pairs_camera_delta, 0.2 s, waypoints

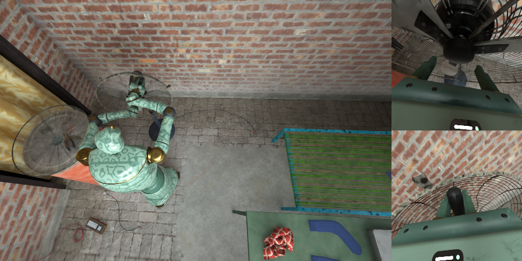R -431 -396 1359, 16 -84 52, 89 35 30, 26. L -548 -246 1594, -15 -47 87, 99 -8 12, 92. Base. Camera 2359, -4 -40 -91

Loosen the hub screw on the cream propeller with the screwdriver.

R: position x=+0 y=+1 z=+0 rotation rx=+0.0 ry=-0.1 rz=+0.0 grip=-10 | L: position x=-5 y=-14 z=+6 rotation rx=-3.7 ry=-1.5 rz=+0.8 | base forward=+0 left=+0 turn_left=+0.0
